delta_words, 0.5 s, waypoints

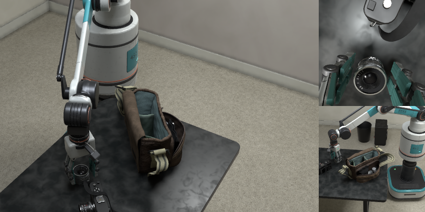R -201 1155 1088, 0 100 0, -88 0 -47, 66. Camera 1204, 3 62 78, 100 -5 0

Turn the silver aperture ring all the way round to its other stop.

R right 4 down 9 ccw 12
